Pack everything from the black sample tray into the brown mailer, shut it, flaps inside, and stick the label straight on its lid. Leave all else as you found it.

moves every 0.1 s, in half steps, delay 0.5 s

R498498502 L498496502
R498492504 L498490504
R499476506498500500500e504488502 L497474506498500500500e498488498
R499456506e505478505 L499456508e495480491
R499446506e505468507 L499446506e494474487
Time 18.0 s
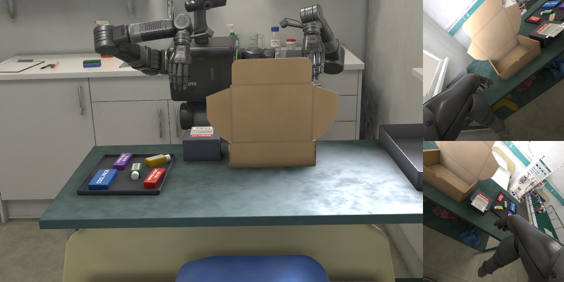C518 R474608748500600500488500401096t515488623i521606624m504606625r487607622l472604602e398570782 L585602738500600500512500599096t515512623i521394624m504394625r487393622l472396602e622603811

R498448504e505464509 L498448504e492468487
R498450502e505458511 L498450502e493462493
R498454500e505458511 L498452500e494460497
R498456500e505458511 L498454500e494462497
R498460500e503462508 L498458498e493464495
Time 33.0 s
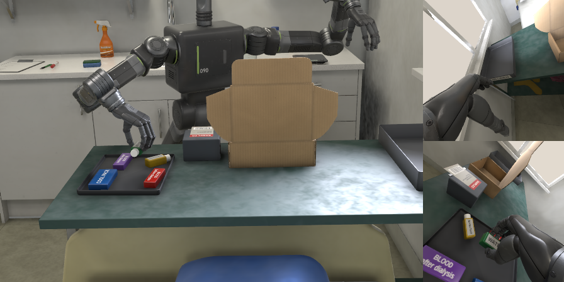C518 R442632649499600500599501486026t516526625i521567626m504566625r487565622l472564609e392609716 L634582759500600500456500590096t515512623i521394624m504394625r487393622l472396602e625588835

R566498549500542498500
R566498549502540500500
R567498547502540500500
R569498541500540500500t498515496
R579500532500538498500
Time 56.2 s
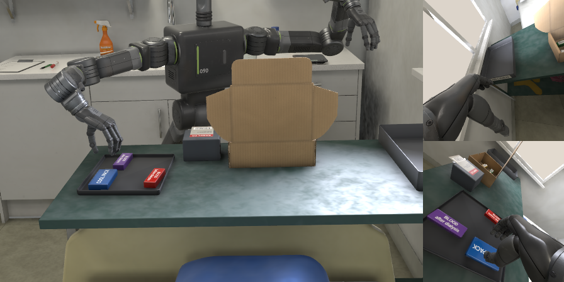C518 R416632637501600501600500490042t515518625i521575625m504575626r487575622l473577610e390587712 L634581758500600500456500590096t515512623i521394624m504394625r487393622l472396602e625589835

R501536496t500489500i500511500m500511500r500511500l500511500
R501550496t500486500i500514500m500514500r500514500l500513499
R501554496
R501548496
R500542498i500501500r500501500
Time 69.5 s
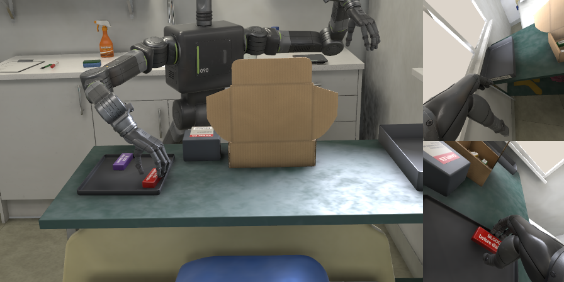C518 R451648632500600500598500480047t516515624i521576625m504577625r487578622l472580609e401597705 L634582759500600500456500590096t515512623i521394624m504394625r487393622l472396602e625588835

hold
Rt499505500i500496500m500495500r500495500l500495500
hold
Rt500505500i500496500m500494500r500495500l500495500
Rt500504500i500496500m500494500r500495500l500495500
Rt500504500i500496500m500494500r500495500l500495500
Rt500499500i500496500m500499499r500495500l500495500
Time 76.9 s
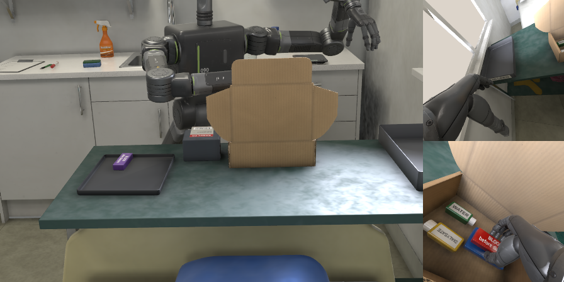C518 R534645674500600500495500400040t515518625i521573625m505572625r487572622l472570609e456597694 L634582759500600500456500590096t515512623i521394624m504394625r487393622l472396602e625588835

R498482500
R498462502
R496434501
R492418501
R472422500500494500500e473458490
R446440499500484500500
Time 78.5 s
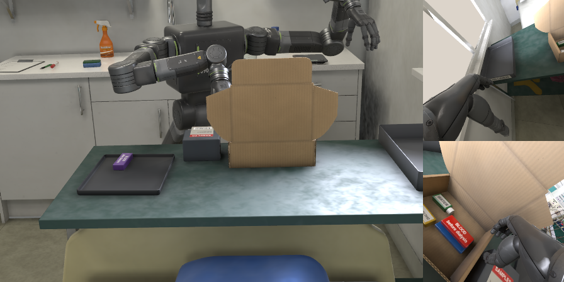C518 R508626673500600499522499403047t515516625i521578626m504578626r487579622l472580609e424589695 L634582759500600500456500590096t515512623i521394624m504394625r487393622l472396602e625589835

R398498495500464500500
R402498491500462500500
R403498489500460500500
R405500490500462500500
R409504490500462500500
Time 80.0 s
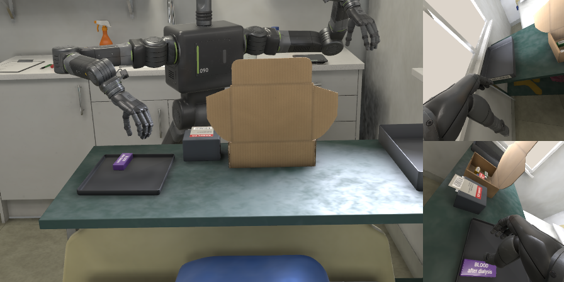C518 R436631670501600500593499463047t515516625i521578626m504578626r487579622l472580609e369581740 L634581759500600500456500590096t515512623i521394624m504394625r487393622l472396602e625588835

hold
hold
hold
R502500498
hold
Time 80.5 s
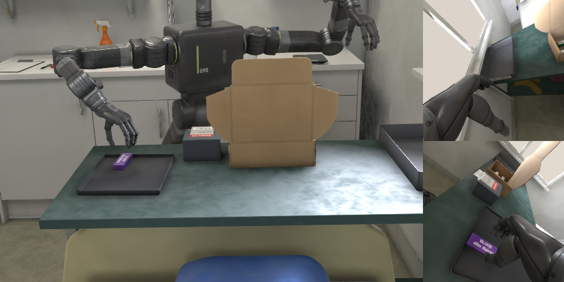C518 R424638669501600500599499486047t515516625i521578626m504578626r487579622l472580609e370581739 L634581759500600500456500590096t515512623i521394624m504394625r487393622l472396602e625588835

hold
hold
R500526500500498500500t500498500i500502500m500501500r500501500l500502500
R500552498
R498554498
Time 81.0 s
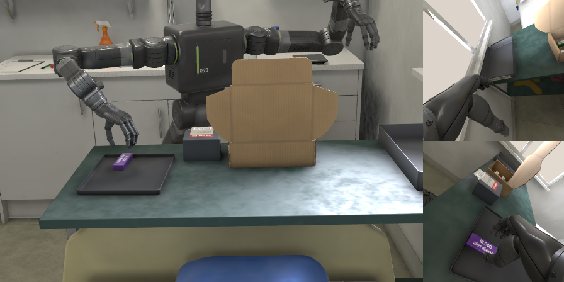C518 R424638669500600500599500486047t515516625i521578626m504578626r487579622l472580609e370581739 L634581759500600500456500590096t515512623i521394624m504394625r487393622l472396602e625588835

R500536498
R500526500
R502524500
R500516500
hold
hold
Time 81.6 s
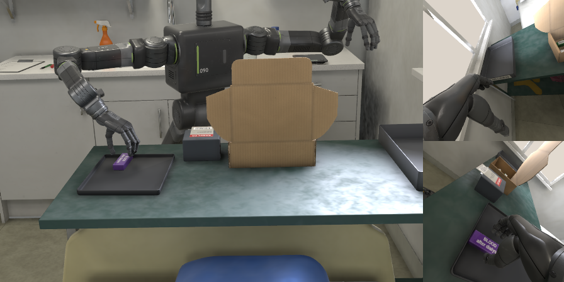C518 R424645668500600500599500486050t515514625i521579626m504579626r487579622l472582609e370582737 L634581759500600500456500590096t515512623i521394624m504394625r487393622l472396602e625588835

hold
Rt500506500i500495500m500495500r500495500l500495500
hold
Ri500494500m500494500r500494499l500495500
Rt500505500i500494500m500494500r500494499l500495500
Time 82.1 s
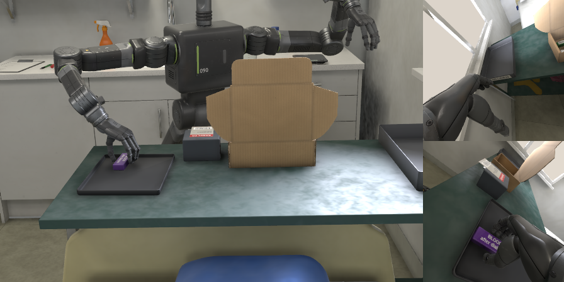C518 R424650668500600500599500486050t515514625i521579626m504579626r487580622l472582609e371583736 L634581759500600500456500590096t515512623i521394624m504394625r487393622l472396602e625588835

Rt500505500i500494500m500494500r500494500l500495500
Rt500505500i500494500m500494500l500495500
Rt500500499m500499500r500495500l501495500
Rt501507498i500497499m500499499r500494500l501494500
Rt501513497i500495498m500498498r500497500
Rt501518496i500493498m500496498l500497500
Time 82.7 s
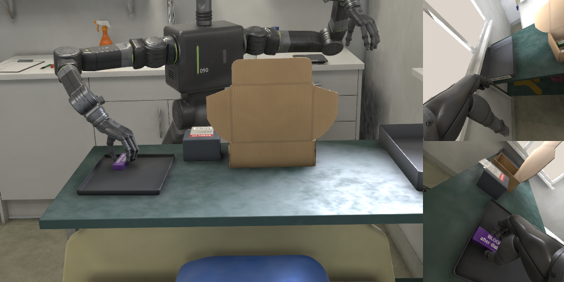C518 R424650668500600500599500486036t515521625i521572626m504571626r487572621l472575609e371583736 L634581759500600500456500590096t515512623i521394624m504394625r487393622l472396602e625588835

Rr501497499
Rt500515497
hold
Rr500497499
R502492500
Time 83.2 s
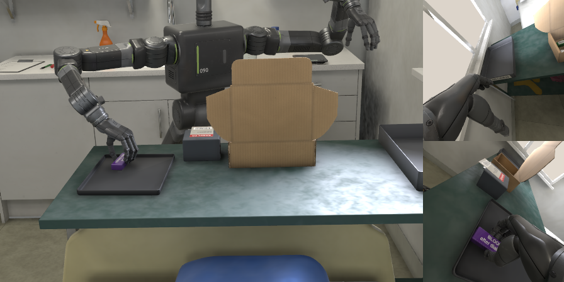C518 R424650668500600500599500486032t516523624i521569625m504569625r487568622l473566609e371583736 L634581759500600500456500590096t515512623i521394624m504394625r487393622l472396602e625588835

R502480500
R504460501500502500500
R512436502500508500500
R530428504500516500500
R550436504500528500500
R564450506500536500500
R570452507500540500500
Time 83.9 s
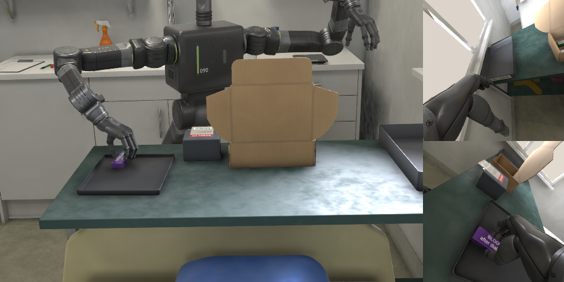C518 R424648668500600500599500486032t516523624i521569625m504569625r487568622l473566609e371583737 L634581759500600500456500590096t515512623i521394624m504394625r487393622l472396602e625588835

R572454507500540500500
R574460507500540498500
R582470509500540498500t499515497
R588482509500540500500
R593492510500540500500
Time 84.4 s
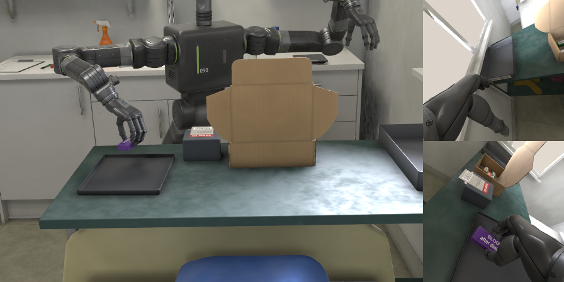C518 R436632669500600500593500463032t516523624i521569625m504569625r487568622l473566609e370581739 L634581759500600500456500590096t515512623i521394624m504394625r487393622l472396602e625588835

R596496508500542498500e543514433
R600498509500542498500
R600496507500540500500
R602500507500540500500
R606498506500538500500
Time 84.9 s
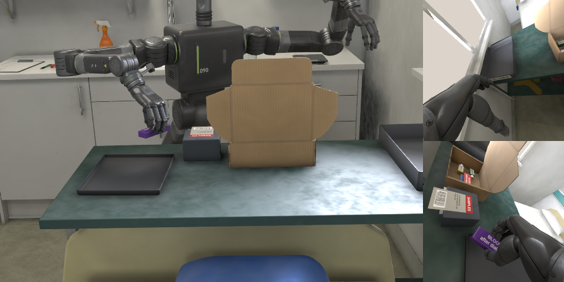C518 R454626671500600500578500437032t515523624i521569625m504569625r487568622l473566609e372582734 L634581759500600500456500590096t515512623i521394624m504394625r487393622l472396602e625588835

R612498504500536498500e616510414
R614498505500536498500e629504422
R612500504500536500500t498515496r501497499e638502433
R612500504500536500500e646504446
R615498503500536500500m501497500e649502459
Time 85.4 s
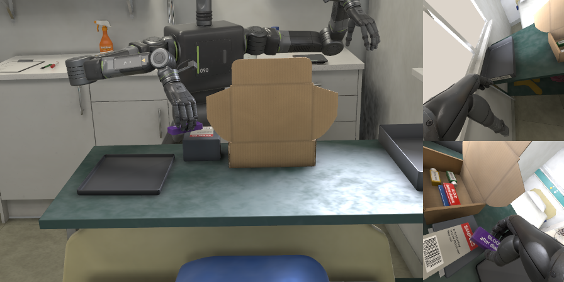C518 R479626673500600500552500414032t515523624i521569625m504569625r487568622l473566609e387587715 L634582759500600500456500590096t515512623i521394624m504394625r487393622l472396602e625588835

R614498505500536500500e651500473
R614498505500536500500e651498487
R614498505498536500500e649496501
R588498505498528500500
R546498504
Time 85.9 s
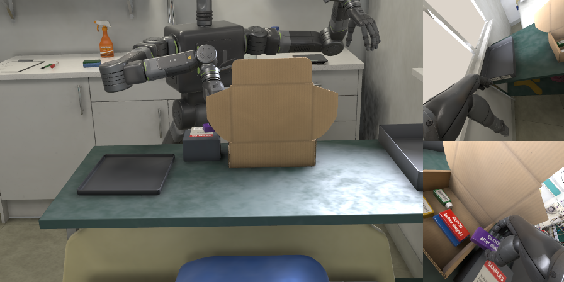C518 R508626673500600500523500403032t515523624i521569625m504569625r488568622l473566609e419588696 L634582759500600500456500590096t515512623i521394624m504394625r487393622l472396602e625588835

hold
hold
hold
Rt500514497
hold
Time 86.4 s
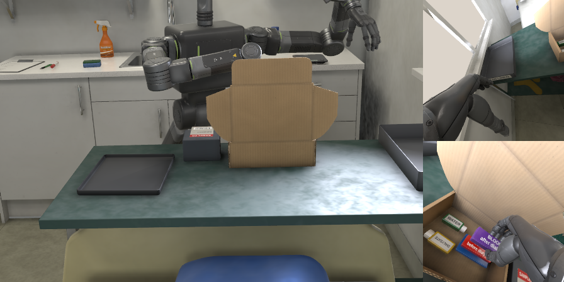C518 R534626674499600500495500400032t514523624i521569625m504569626r488568622l473566609e455588693 L635582759500600500456500590096t515512623i521394624m504394625r487393622l472396602e625588835

hold
R496496501
hold
hold
hold
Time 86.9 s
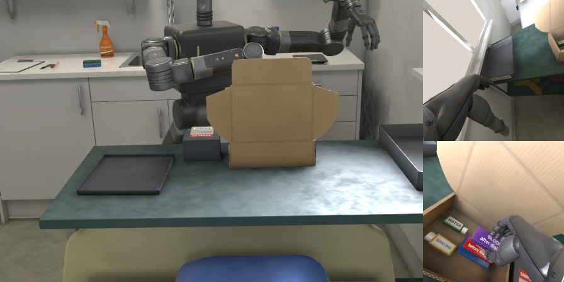C518 R534626674500600500495500400032t515523624i521569625m504569626r488568622l473566609e457588693 L634582759500600500456500590096t515512623i521394624m504394625r487393622l472396602e625588835

R498498502
R498504502
R498528502
R496554501
R496558501
R498548500
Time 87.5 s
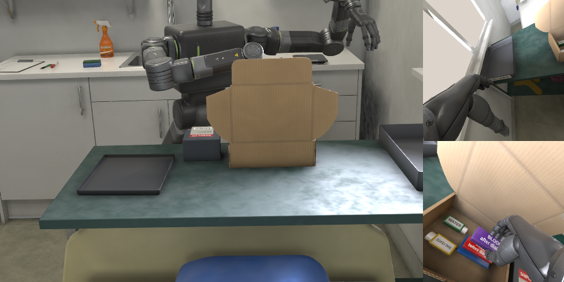C518 R534626674500600500495500400032t515523624i521569625m504569626r488568622l473566609e457588693 L634582759500600500456500590096t515512623i521394624m504394625r487393622l472396602e625588835

R498534500
R498524502
R498512502
hold
hold
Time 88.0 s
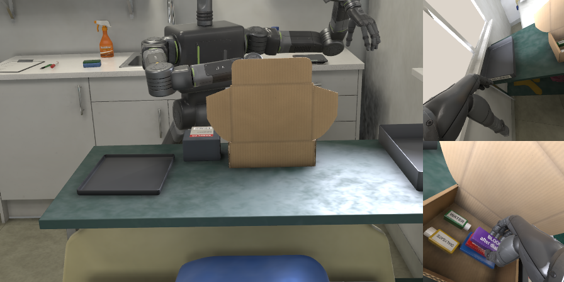C518 R534635674500600500495500400032t515523624i521569625m504569626r488568622l473566609e456593694 L634582759500600500456500590096t515512623i521394624m504394625r487393622l472396602e625588835

hold
hold
R496498501
hold
hold
R496496499
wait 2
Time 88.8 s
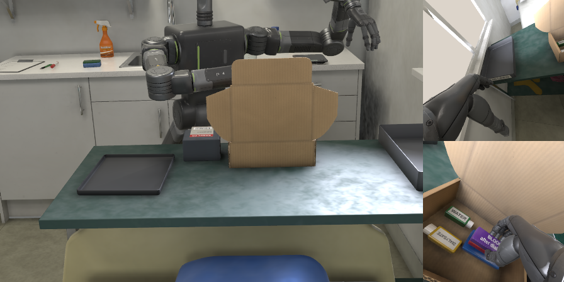C518 R534640674500600500495500400032t515523624i521569625m504569626r488568622l473566609e456596694 L634582759500600500456500590096t515512623i521394624m504394625r487393622l472396602e625588835

hold
Rt500507499i500496499m500498499r500498499 L509516465493492505500t500495501i500505501m500506500r500506500l500504502
R498496502t500501500i500499500m500499500r500499500 L521534430485484510500t500489501i500511501m500511500r500511500l500508504
R498484500t500499500i500501500m500501500r500501500l500501500e502486498 L530546409482480516500t500489501i500512501m500512500r500512500l500508504
R498464500t500499500i500502500m500502500r500502500l500502500e502476496 L530546407480478516500t500488500i500512500m500512500r500512500
R496438501t500499500i500503500m500503500r500503500l500503500e502466496 L530544409480478514500t500488500i500511500m500512500r500512500l501506503
R493422505501502496500t500498500i500503500m500503500r500503500l500504500e499464496 L527542415480478514500t500488500i500511500m500512500r500512500l501510503
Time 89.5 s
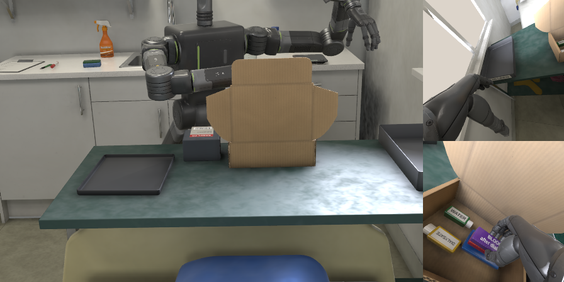C518 R534640674500600500495500400032t515523624i521569625m504569626r488568622l473566609e456596694 L634582758500600500455500590096t515512623i521394624m504394625r487393622l472396602e625588835

R483428504498504484500t500494500i500507500m500507500r500509500l500511500 L523536428478476513500t500487500i500511500m500512500r500512500l500511502
R472450500496508471500t500495500r500507500l500511500 L518532442478474515500t500494500i500502500m500501500r500505500l500509501
R464466495494510465500t500497500i500504500 L514522457478474515500t501480497i500509499m500504499r500504500l500507500
R464470495493510463500 L508516467476476517500t500499500i500503500m500503500r500502500l500503500
R464474495493510463500 L508514473476474515500t500494499i500506499l500503500
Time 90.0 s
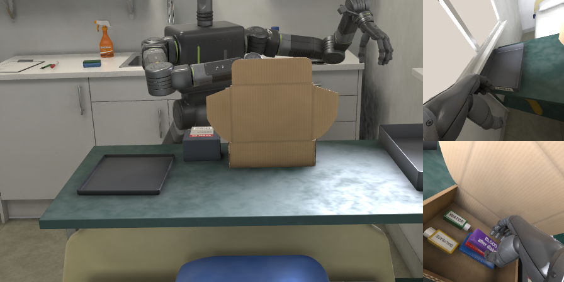C518 R534630674501600500495500400037t515520624i521572626m504572626r488571622l473569609e456590693 L642594733487597482439507579062t515492624i521415626m504415625r488414622l473408608e625597823

R466474496493512463500 L510516473478474517500t499507501i500499500
R466474496495510463500 L508514473478474515500
R466474496495510463500 L508516473478476517500
R464474495495510463500e434512514 L507516475476474517500
R464474495495510463500 L507516475478474517500
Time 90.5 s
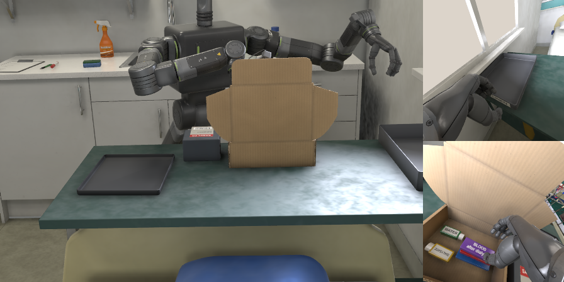C518 R528621673525597494488497401048t515516624i521578626m504578626r488578622l472580609e444591692 L646600722480590462424510564040t516478624i521424625m504422625r488422622l473419609e624603820

R466474496493510463500 L506516472478474515500
R466476496492510465500 L506516472478476515500
R466476496492512465500 L506516472478476517500
R468478496494510465500 L507514475478476515500
R480484499497506475500 L504508484487484510500
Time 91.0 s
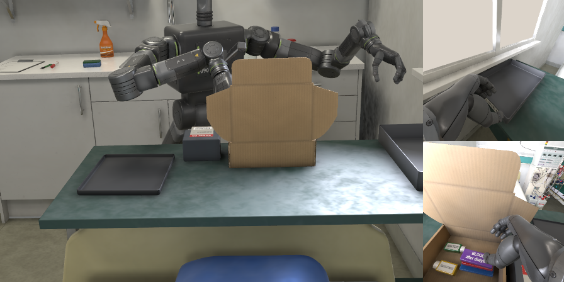C518 R521613671556582485477497403048t515516624i521578626m504578625r488578622l472580609e424595696 L648604714478576439409507541045t515483624i521423625m504423625r488422622l472421609e621611820

R490492501 L499502494
hold
hold
hold
hold
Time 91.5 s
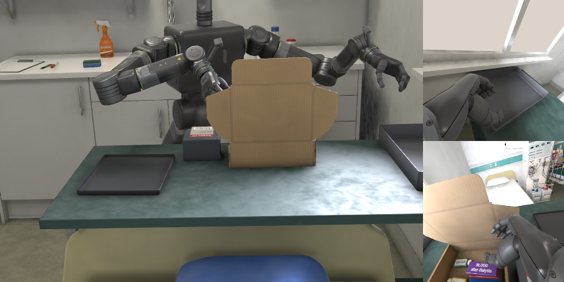C518 R514608670574562475468500405048t515516624i521578626m504578625r488578622l472580609e411600701 L650608707482562423403500523045t515483624i521423625m504423625r488422622l473421609e618618816

hold
L496494501
L496494501
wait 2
B500501498
B499505490
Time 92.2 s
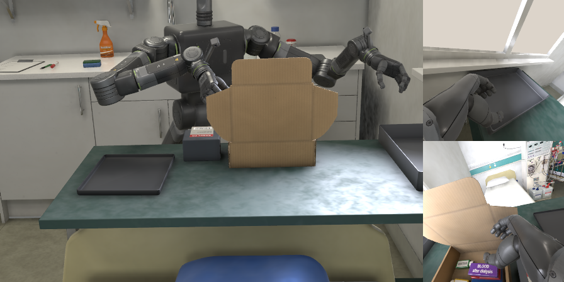C518 R514608670575562475468500405048t515516624i521578626m504578625r488578622l472580609e411600701 L650608706483562423402500522045t515483624i521423625m504423625r488422622l473421609e618618816

B499512476
B499519461
B499525448
B499530438
B499534430
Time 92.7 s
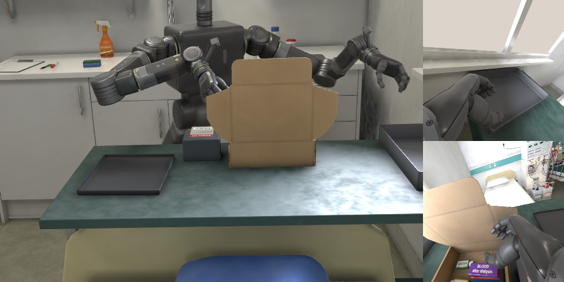C518 R514608670575562475468500405048t515516624i521578626m504578625r488578622l472580609e411600701 L650608706482562424403500523045t515483624i521423625m504423625r488422622l472421609e618618815

B499536425
B499537423
B500537424
B500535428
B499531435
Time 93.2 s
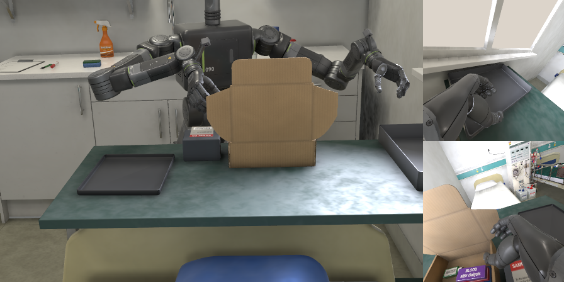C518 R501608673569562462452500412048t515516624i521578626m504578625r488578622l472580609e405600719 L641608685469562428408500539045t515483624i521423625m504423625r488422622l473421609e627618801

R498500500 B499526445
B499521456
B499515470
B499508484
L498496504
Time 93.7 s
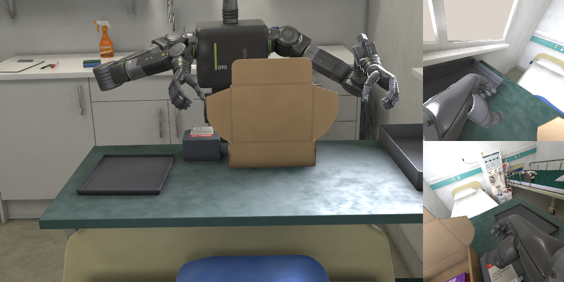C518 R483607683557562445430500428048t515516624i521578626m504578625r488578622l472580609e402600753 L621608657451562439422500562045t515483624i521423625m504423625r488422622l473421609e638618772

hold
hold
hold
hold
hold
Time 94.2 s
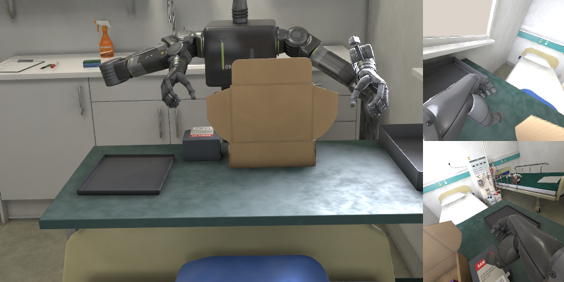C518 R476608689550562439422500437048t515516624i521578626m504578625r488578622l472580609e404600771 L609608646444562445430500571045t515483624i521423625m504423625r488422622l473421609e640618756

hold
hold
R502498472t500501500i500499500m500499500r500499500
R507498444
R511498427
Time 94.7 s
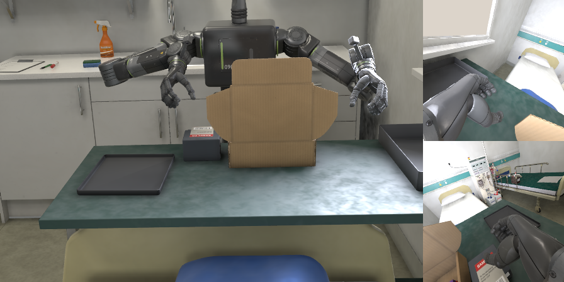C518 R475608689550562439422500437048t515516624i521578626m504578626r488578622l472580609e405600770 L609608646444562445430500571045t515483624i521423625m504423625r488422622l473421609e640618756

R511500427
R509498427e531498462
R509498429e533494462
R509496429e535494462
R509500427e539498463 L498496500
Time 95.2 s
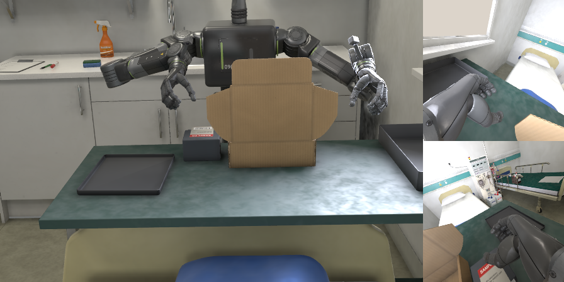C518 R476608681550562439422500437046t515516624i521577626m504577625r488578622l472580609e407600767 L609608647444562445430500571045t515483624i521423625m504423625r488422622l472421609e641618756

R507498426e539498465 L486498484
R509498427e541496465 L474498468500498500500
R509498427498500500500 L465500459
R511498433 L465498461
R520498458 L463496477498498500500
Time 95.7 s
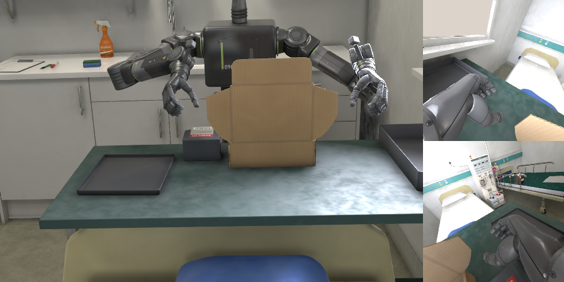C518 R479608662550562439422500437046t515516624i521577626m504577625r488577622l472580609e415600757 L609608647444562445430500571045t515483624i521423625m504423625r488422622l473421609e641618756

R532496490 L460494499
R528496518500502500500 L471496522
R518496535500504500500 L481496536500496500500
R510498544500510500500e496502503 L490496545500488500500
R514498548500516500500e502502500 L486498549500482500500t501501500
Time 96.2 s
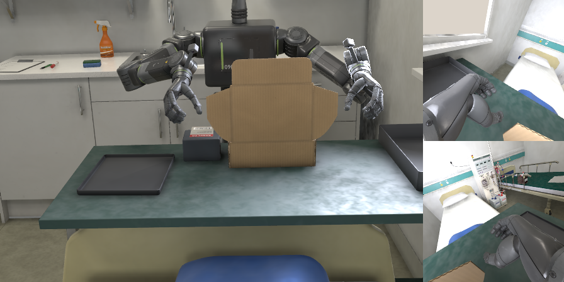C518 R482608643550562439423500437046t515516624i521577626m504577625r488577622l472580609e428599747 L602608638445562444429500570045t515483624i521423625m504423625r488422622l473421609e633619748

R522498551500522500500t502497500e515502492 L479498550500480500500
R532500552500524500500t503494501e526506485 L471498551500478500500t503506501
R540500550500522500500t504491501e535506480 L463498550500478500500t504509501
R543500542500520500500t503490501e541504477 L458500543500480500500t504510501
R546500532500514500500t502491500 L455502535500486500500t503509500
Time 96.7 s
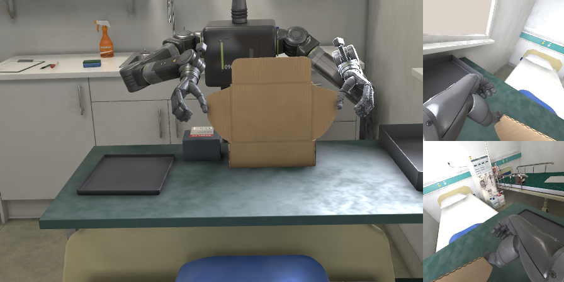C518 R486608649547562437420500440042t513520624i521577626m504577625r488577622l472580609e428600747 L598608644448562441425500566041t513479624i521423625m504423625r488422622l472421609e633621749

R549502525500504500500t501493500 L452500526502496500500t502508500
R545500512500490500500 L454500514502510500500
R538500503500478500500 L455498504500524500500e500496500
R529498494500468500500 L466498496500534500500t500502500e515492508
R521498491500460500500t499498500 L475498493500538498500t500501500e521488511
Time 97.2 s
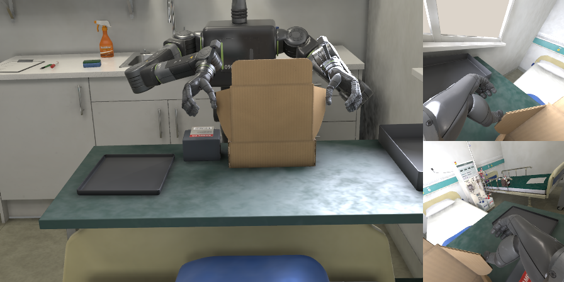C518 R493608660535561429410500456045t516518625i521577626m504577625r488577622l472580609e433601744 L592607655459561432415500552044t516482624i521423625m504423625r488422622l472421609e631625751

R516498488500458500500t499499500 L481498490500542500500t499501501
R512498487500458500500 L481496488500542500500t499500501
R512498485500458500500t500499500 L484498486500542500500
R512498485500456500500e474490511 L483498488498542500500
R512498485500456500500t500499500e479486509 L483498488498542500500t501500500
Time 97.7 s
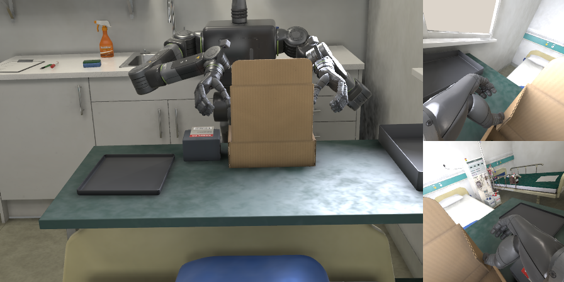C518 R504608661545562435418500443048t516514624i521577626m504577625r488577622l472580609e437601742 L583608657449562440424500565048t516486624i521423625m504423625r488422622l473421609e630625750

R512498487498458500500e485486506 L483496488500542500500
R514498488498458498500 L481496488500542500500
R514498488500458498500t501499500 L481496490500542500500t501500500
R514498488500458500500 L479498489498542500500
R513496490500462500500t502500500 L481496491498540500500
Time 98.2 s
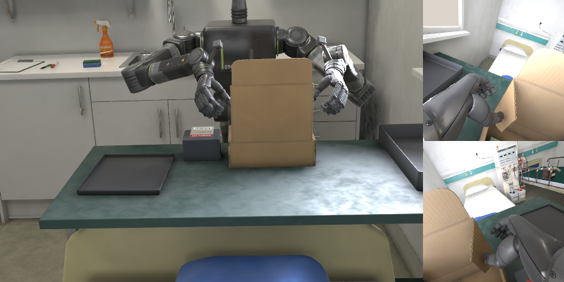C518 R508608658565562457445500417047t515516624i521577626m504577625r488577622l472580609e430601746 L578608655431562462452500588046t515485625i521423625m504423625r488422622l473421609e634622752

R509496495498474500500 L486498496500526500500
R504496501 L494498501500510500500t502500499
L498498504
Rt503501501
Lt503500500
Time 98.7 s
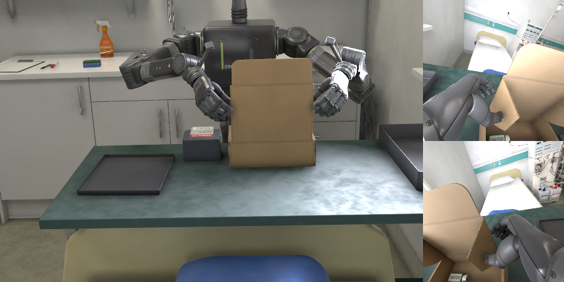C518 R512608655577562483478500402047t514515624i521577626m504577625r488577622l472580609e429597746 L574608652422562490487500599045t514484625i521423625m504423625r488422622l473421609e632618747

Rt503501501
R504498501500494500500t501505500i500494500m500494500r500494500l500495500 L492498501500506500500t501495501i500505500m500506500r500506500l500505500
R514498502500484500500t500511500i500488500m500488500r500488500l500489500 L483498504500516500500t501489501i500511500m500511500r500511500l500511500
R520498503500480500500t500513500i500487500m500488500r500487500l500488500 L477498503500520500500t500489500i500511500m500512500r500512500l500512500
R522498501500484500500t501504499i500498499m500499499r500495500l500494500 L475498503500516500500t501488500i500498500m500499500r500505500l500505500
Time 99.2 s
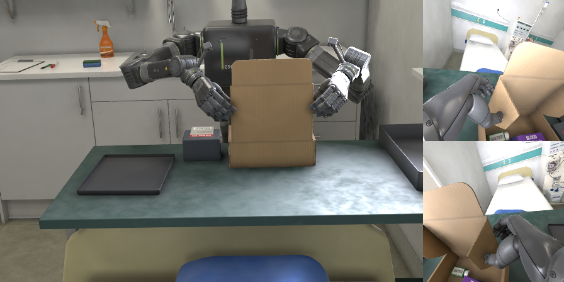C518 R513608655578561489486500401046t514516624i521577626m504577625r488577622l472580609e430597745 L573608652421562496495500600045t514484624i521423625m504423625r488422622l473421609e630617745

R522498501500490500500t502510497i499497498m500501498r500499499 L475496503500510500500t502494498i500501499m500500499r500502500l500501500
R524498503t503518494i499494497m500500498 L477496503t503486496i500505498m500502498r500503499
R520496501t503519495i499491498m500497499r500498499 L480496501t503482494i500511498m500506498
R518496498t503516495i500489497m500494499r500496499 L480496499t503484495
R515496496t502511497i500488497m500494499r500498500l500496500 L482496498t502485496i500510498m500506499r500503499l500504500
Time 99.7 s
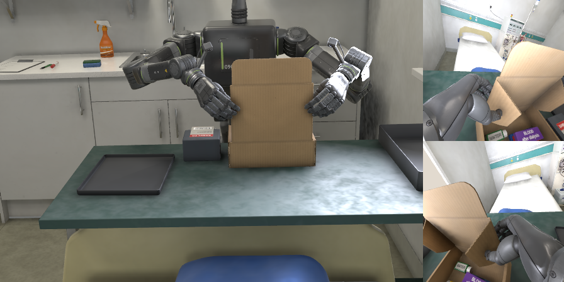C518 R515608655579562496496500400030t514523625i521567626m504567626r487566622l472569609e432597744 L570608652421562504505500600031t514478625i521432625m504432626r488433622l472432609e628616743

R508496497i500489497m500495499r500498500l500495500 L486496498i499510497m500506499l500505500
R504496499t501506499i500491498m500497500l500495500 L492496499t501499500i500506499m500503500l500506500
Rt501506499m500497500r500498500l500496500 Lt501499500i500504499m500502500
Rt501508498i500493498 L496498501t501496499i500505499
Ri500492498m500497500r500498500l500497500 Lt501496499i500503499
